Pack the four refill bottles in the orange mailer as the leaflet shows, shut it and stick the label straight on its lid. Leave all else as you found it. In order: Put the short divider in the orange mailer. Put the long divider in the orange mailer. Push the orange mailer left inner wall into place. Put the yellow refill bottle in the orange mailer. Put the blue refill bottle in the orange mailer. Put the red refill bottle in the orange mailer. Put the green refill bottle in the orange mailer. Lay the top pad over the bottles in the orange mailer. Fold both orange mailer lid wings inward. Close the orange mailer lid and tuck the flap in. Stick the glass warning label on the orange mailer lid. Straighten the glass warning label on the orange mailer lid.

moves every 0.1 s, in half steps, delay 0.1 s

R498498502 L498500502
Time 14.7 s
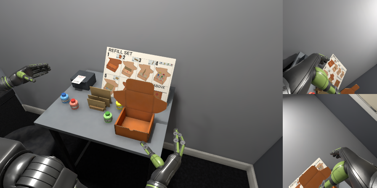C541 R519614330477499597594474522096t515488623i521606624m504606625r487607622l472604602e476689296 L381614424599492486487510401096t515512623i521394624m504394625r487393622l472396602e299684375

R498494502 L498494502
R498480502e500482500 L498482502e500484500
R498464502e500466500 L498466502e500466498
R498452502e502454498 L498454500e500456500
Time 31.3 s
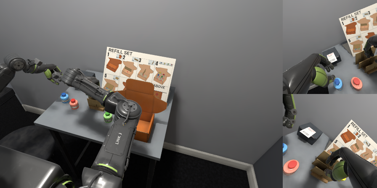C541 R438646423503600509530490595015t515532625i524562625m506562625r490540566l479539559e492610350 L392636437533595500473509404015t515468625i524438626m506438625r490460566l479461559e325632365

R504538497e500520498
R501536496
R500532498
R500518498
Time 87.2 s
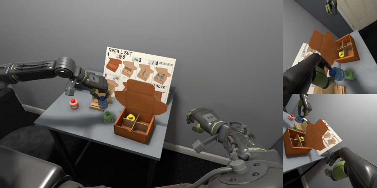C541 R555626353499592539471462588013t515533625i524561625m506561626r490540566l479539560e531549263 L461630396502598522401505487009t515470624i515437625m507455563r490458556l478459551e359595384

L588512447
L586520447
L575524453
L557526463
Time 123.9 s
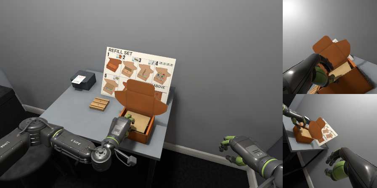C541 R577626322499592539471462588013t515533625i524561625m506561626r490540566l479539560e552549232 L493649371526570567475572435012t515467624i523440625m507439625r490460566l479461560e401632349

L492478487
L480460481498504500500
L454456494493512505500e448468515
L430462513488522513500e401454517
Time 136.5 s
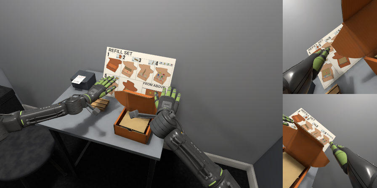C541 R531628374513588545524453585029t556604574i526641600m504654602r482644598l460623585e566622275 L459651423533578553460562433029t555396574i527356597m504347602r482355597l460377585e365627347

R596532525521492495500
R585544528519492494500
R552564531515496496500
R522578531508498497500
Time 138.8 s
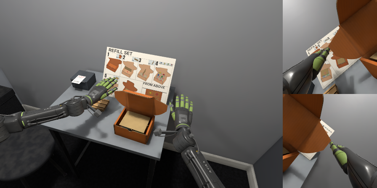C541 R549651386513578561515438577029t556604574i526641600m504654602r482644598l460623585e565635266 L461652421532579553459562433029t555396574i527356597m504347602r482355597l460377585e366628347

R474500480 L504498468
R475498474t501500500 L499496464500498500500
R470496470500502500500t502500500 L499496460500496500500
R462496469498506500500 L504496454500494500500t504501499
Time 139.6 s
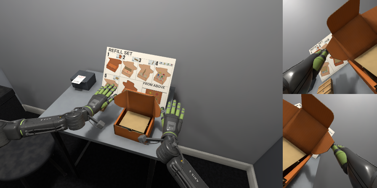C541 R536651375518578560523437575028t554605574i526641600m504654602r482644598l460623585e563640263 L464652404527578556467562429028t553395574i527356597m504347602r482355597l460377585e366633345

R453500492e477516533 L531498464t506502500
R472500500494492499500 L521498481497508506500t506502500
R491498505490476501500t504499500 L508498497493524507500t505502500
R503496506488468502500 L501498508491532507500t502501500
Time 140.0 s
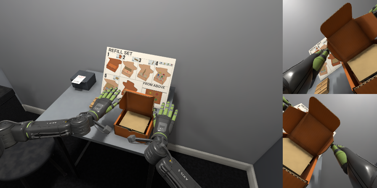C541 R529652374519580557523440576028t555604574i526641600m504654602r482644598l460623585e560643268 L469652399525580554466560428030t557396574i527356597m504347602r482355597l460377585e372635346

R505494509490466503500 L498496512491534507500
R507494509490464501500t505498500 L498496512491536507500t502501501
R507494509488464498500t504498500 L498496512491536507500
R507494509488466498500 L501496510491534509500t502501501e485444510
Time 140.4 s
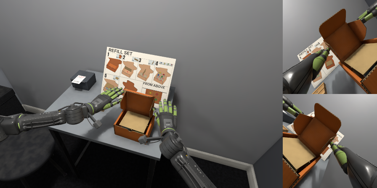C541 R530651376504585553503447585029t556604574i526641600m504654602r482644598l460623585e565635265 L469652401534585541446553435030t556396574i527356597m504347602r482355597l460377585e365628347

R507494511490466499500 L501496510491534509500e494434513
R507494511490466499500t502499500 L503498510493534509500e502426514
R505494511488468498500t503499500 L500498512493534509500t503502500e514420516
R503494508490472499500 L501496510493530509500e519426513
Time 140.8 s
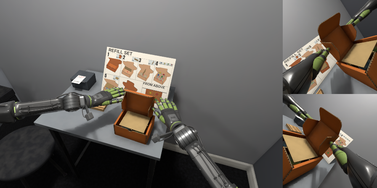C541 R532651378492589545481454587029t557603574i526641600m504654602r482644598l460623585e569624265 L470652403537589527428546448030t556396574i527356597m504347602r482355597l460377585e363614349

R503494508492476497500 L501494510495522507500t503501500e521450511
R501494508492478497500t501500500e497482522 L503494508497522506500e521478509
R501496510490474497500 L505494509497526508500t502500500e523512507
R502492514491468495500t499500501 L507490511497532510500t500500501
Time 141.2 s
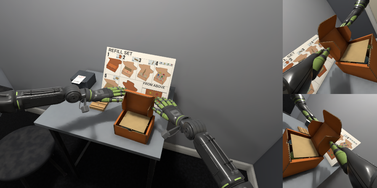C541 R533651380486592538465460585030t558603574i526641600m504654602r482644598l460623585e569618269 L470651406537591518417541461030t558397574i527356597m504347602r482355597l460377585e367604351

R500492516493464493500 L511492510498536512500t501500500
R500492516493466491500t500499500 L511492512501536510500t500500499
R499494510495478491500t499500500 L505494507501524506500t502500499
R498496502499492496500
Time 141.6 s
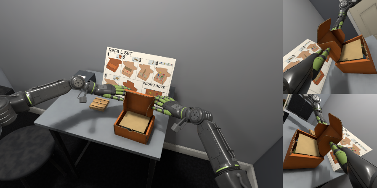C541 R533650384482594528443466575030t558603575i526641600m504654602r482644598l460623585e565618278 L472650409533594508408534482031t558397575i526356597m504347602r482355597l460377585e375610353

Rt500501500i501502497 L499496496i501500499
Rt499501500i501502496
Rt498501499i501503496 Lt500500499i501500500
Rt498501499i501503495 Lt498499499
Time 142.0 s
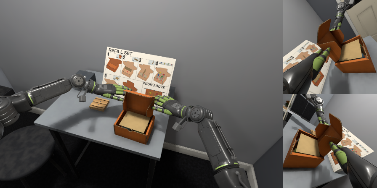C541 R533649384482594528442467575030t558603575i526641600m504654602r482644598l460623585e564618280 L472650408533594508407534483031t559397574i526357597m504347602r482355597l460377585e377611353

Rt498501499i502503494 Lt497499500
Rt497502499i502503494 Lt499499500
R497498496503498496500i502503494 L499500496506502501500t498499500
R495502489512494489500i502503494 L497502490518504500500t497499500
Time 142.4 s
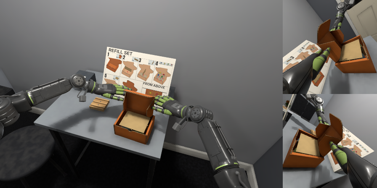C541 R533650384482594528442467574030t557603574i526642599m504654602r482644598l460623585e564618280 L472650409533594508407534484031t558397574i526356596m504347602r482355597l460377585e377611353

R496504485518492484500t496501500i502503493 L496504485526506499500t496498500
R496506485518494484500i503503493 L494506485524506499500t496498500
R495504489516494486500i503501495 L496506487520506501500t496498500i502501501
R497502492514494488500i503503494 L495506489518506500500
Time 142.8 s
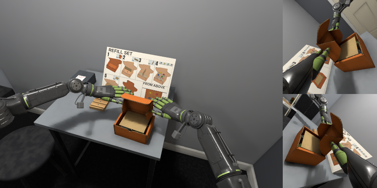C541 R533651382489592538436464568030t555604574i526644594m504654602r482644598l460623585e566620276 L471650407535591521407537493030t557396574i526356596m504347602r482355597l460377585e372612352

R495502491512494489500t497501501i503502496 L495508491516506500500t495498500i503501501e488498496
R497504490512494489500 L495508491516504500500e488498496
R497504490512496489500i502501499 L493508491516504500500
R499506492512496489500t499500500i502501500 L493510493516504502500t495499500i503501501
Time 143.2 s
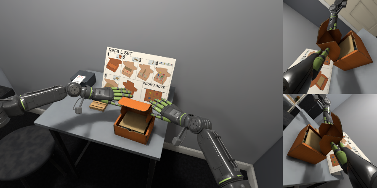C541 R534652380494589546430463562030t554605574i528646590m504654602r482644598l460623585e567621272 L470651406537588530408538501029t555396574i526356596m504347602r482355597l460377585e369613351

R501506492514496488500i501500502 L491510493518504502500t496499500
R504510488518494484500 L489514494522506499500t498500500
R506514489520492483500t501500500i500499503 L487516494526508499500t501500500
R503514492522494483500t501500500i500499503 L491516495528508500500t500500499
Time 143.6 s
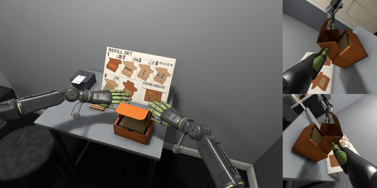C541 R534653379499584554425463556031t553605574i528647591m504654602r482644598l460623585e568623268 L469653405538584539408538508029t552395574i527356596m504347602r482355597l460377585e365615350

R501510496520496485500t502500500e502506486 L497512496526506499500t502501500i502502501
L499508496t502501500
R498500498503498496500t502499500i500498503 L498504498t503501500i502502502
Rt501500500i499497504 Li502502502
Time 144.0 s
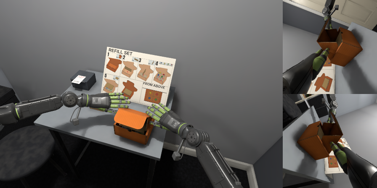C541 R535655379504576564420464548031t555604574i528646593m504654602r482644598l460623585e569625265 L468655405541576551409537518029t554396574i527358597m504347602r482355597l460377585e363619348

Ri499496505 Lt501500500
Li501502503
hold
R509486495
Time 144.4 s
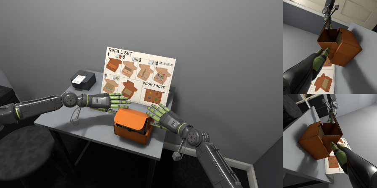C541 R535656378504576564420464548030t556604574i526643598m504654602r482644598l460623585e569625265 L468655405541576550409537518029t556396574i527358597m504347602r482355597l460377585e363619348

R522470487 Li501500501
R516456472494506501500i500500499
R496452455485514506500i500501499
R477456446481520508500i500501498 Li501503503
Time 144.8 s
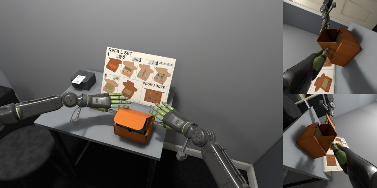C541 R537649374506579561421466551029t556604574i527642598m504654602r482644598l460623585e570622262 L468655405541576550409537518030t556396574i527356596m504347602r482355597l460377585e363619348

R463462445477522509500i500501499 Li501504504
R455466444475522509500 Li502503503
R455468444475524509500 L498500500502500500500i502500499
R457468446476524511500 Li503499498
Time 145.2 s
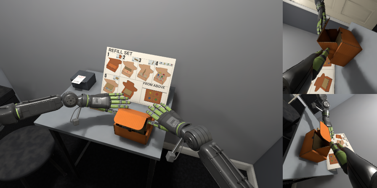C541 R530642362509588546433471568030t556604574i527643597m504654602r482644598l460623585e573613256 L468655405541576550409537518028t556396574i526358599m504347602r482355597l460377585e363619348

R457468446476524511500
R455470446475524509500
R451472447475524509500 Li502499499
R448476455477524509500 Li502499499
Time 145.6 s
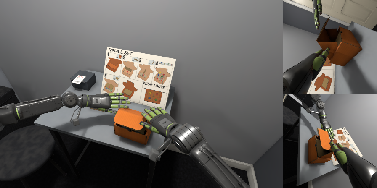C541 R521636350510595528449481584030t556604574i527643597m504654602r482644598l460623585e573610256 L468655406540576551409537518029t556396574i527357597m504347602r482355597l460377585e363619348

R442480464479526509500
R435486471479526507500e483484564 Li502500500
R430492477479528507500e478480574
R430496479479528507500
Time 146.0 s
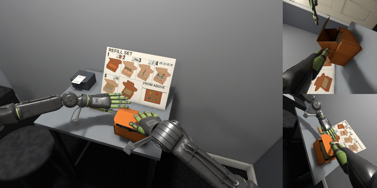C541 R508633342508599511467492594030t556604574i527643597m504654602r482644598l460623585e571607266 L468655406540576551409537518029t556396574i527357596m504347602r482355597l460377585e363619348

R430496481479528507500
R436496483481524506500
R447498487485520504500 Li502500501
R467498490492512503500
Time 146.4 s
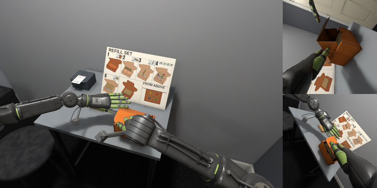C541 R494633338504600496486504599030t556604574i527643597m504654602r482644598l460623585e564603283 L468655406540576551409537518029t556396574i527357596m504347602r482355597l460377585e363619348

hold
Li502500500
Li501502502
Li501501501
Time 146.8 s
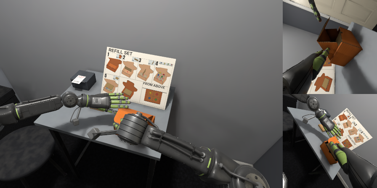C541 R492633337503600493490507599030t556604574i527643597m504654602r482644598l460623585e561602287 L468655405541576551409537518030t556396574i527355596m504347602r482355597l460377585e363619348

hold
Li502500500
hold
R498500498 Li502500500
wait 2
R502516498500502502500 L501500494498502502500i502501500
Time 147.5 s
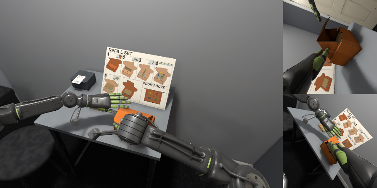C541 R492633337503600494490507599030t556604574i527643597m504654602r482644598l460623585e561602287 L468655405541576551409537518030t556396574i527355596m504347602r482355597l460377585e363619348

R506536501 L503500492494504503500
R509554509500500502500 L503500494496504501500i502502501
R510558517 Li501502502
R508546515 L499500496500500502500i501501501
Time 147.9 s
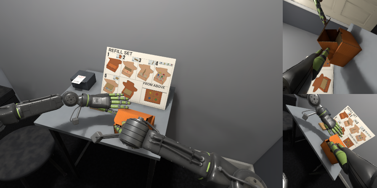C541 R492638338502600493490507599030t556604574i527643597m504654602r482644598l460623585e562606286 L468656405540578548409537518029t556396574i527356596m504347602r482355597l460377585e364619349

R506528513
R505518511 L497498496497498504500i501500501
R505518509 L497500496i500499500
R501516504 L497502494496500503500
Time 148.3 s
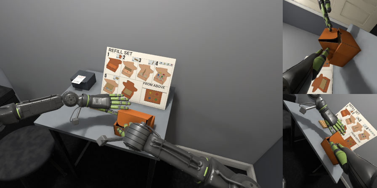C541 R494648342501600494490506599030t556604574i527643597m505654601r482644598l460623585e563611284 L468656404539579547408536517029t556396574i528357597m504347602r482355597l460377585e364618349

R500514500 L495504491495500505500i499500500
R498512498r499501499 L495504491495498505500
R499512496 L495502493495498505500
R499512496 L497502494495498505500i501501501
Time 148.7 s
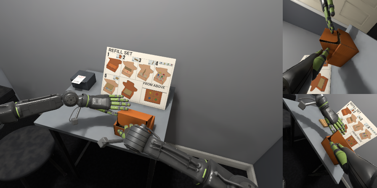C541 R494651342501600494490506599030t556604574i527643597m504654602r483644598l460623585e563612284 L467657403537582544407533515030t556396574i526356596m504347602r482355597l460377585e363617349

R501512496 L497502492495500505500
R498512498 L497502492495500505500i502502502
R498510498e500500500 L497502492493498505500
R499506496r498501499e500494500 L497502492495498505500
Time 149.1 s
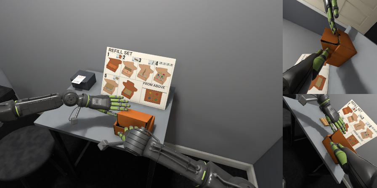C541 R494654341501600494490506599030t556604574i527643597m504654602r483645598l460623585e563614284 L466658401533585541406531513030t556396574i525356596m504347602r482355597l460377585e364615349

R499502496e500498500 L497500494495498505500
L497500492495500505500i503502503
R499498496 L497502492495500507500
R494498485 L497504492495498507500i504503503
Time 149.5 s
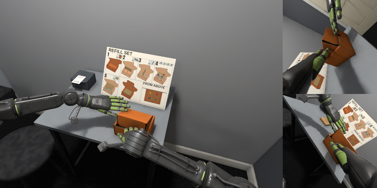C541 R494655341501600494490506599030t556604574i527643597m504654602r483645598l460623585e563614284 L466658400530588538405528510030t555396574i525355595m504347602r482355597l460377585e364613350

R491498477 L497504492495498507500i505503503e504482503
R494498483r498501498 L496508487492498511500
R497494492502500500500r501500500 L496512485490498513500i505505506
R495480493510500501500 L498512488493500509500i506505506
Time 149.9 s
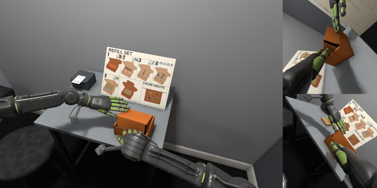C541 R492655338501600494490507599030t556604574i527643597m504654602r481645597l460623585e563614283 L465659399525591533403524506031t556396575i525354594m504347602r482355597l460377585e365610350

R491464491520500503500 L499512492i506506507
R494456497522500503500 L499512494i505507507
R499458510520500503500 L499506496i505507507
R505468523512500502500 L490486499
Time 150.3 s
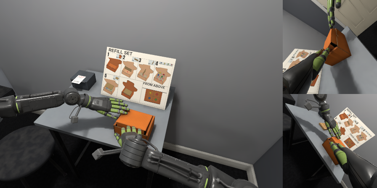C541 R491649337500600505490495599030t556604574i527643597m504654602r483645597l460623585e564613282 L464661397522593530403522504030t556396575i527355595m504347602r482355597l460377585e365610350

R510478530 L480464499500498500500i504506507
R512484532 L474450495500494488500i502505505
R510486528 L474448486501488478500i498498499
R506492515 L477456479500484472500i496496496
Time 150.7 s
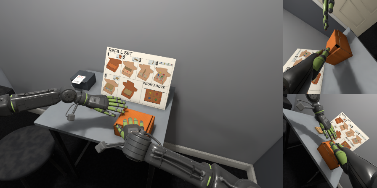C541 R493644344499599510490490599030t556604574i527643597m504654602r483645597l460623585e564611282 L461655397525592530403525502027t556396574i531361602m504347602r482355597l460377585e361608349

R501496504 L481462473498484469500i496495495e447494473
L481468473496484467500
L483468474496484467500
L485470474498484469500e458514470
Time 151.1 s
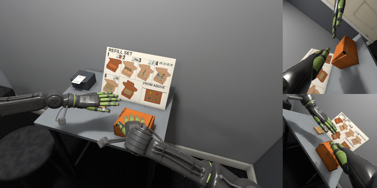C541 R494643346499599510490490599030t556604574i527643597m504654602r483645597l460623585e564611282 L457647392541585533412546491029t556396574i527357597m504347602r482355597l460377585e349607343

L488470472498484469500e460548466
L486470470496484469500e465576461
L484470472496484467500e472590456
L483466474498482467500e480592453
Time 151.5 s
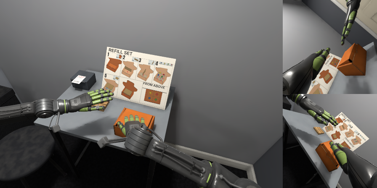C541 R494643346499599510490490599030t556604574i527643597m504654602r483645597l460623585e564611282 L454640387555575537426564480029t556396574i527357597m504347602r482355597l460377585e340616336

L485468476498482467500e490590452
L487470478498484469500e500588454
L487474480499486476500e506578456
L492484487500492486500e508548473
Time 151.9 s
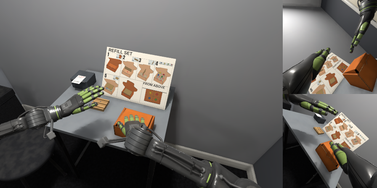C541 R494643346499599510490490599030t556604574i527643597m504654602r483645597l460623585e564611282 L451633382566561543446579471029t556396574i527356597m504347602r482355597l460377585e337635325

hold
hold
hold
hold
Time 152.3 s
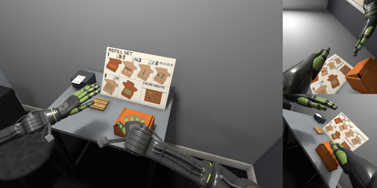C541 R494643346499599510490490599030t556604574i527643597m504654602r483645597l460623585e564611282 L450631380568557545452582469029t556396574i527356597m504347602r482355597l460377585e338641322

Lt509506503i500504504m500502502r500501501
Lt522530519i499515515m501512511r500516513l499502502
Lt516560537i498525521m501528519r504567521l505537520
Lt485585546i497531521m502534519r507598491l514574506
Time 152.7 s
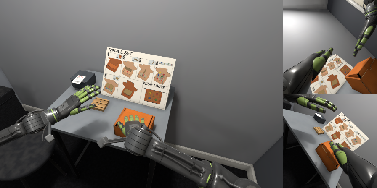C541 R494643346499599510490490599030t556604574i527643597m504654602r483645597l460623585e564611282 L450631380568557545452582469036t571410583i526364606m505353608r482364605l460379587e338641322

Lt446588533m501532513r507584457l518578475
Lt444561515i499514507m501521506l509548458
Lt465531502m500512502l505513469
Lt487514497r500501493l504501490
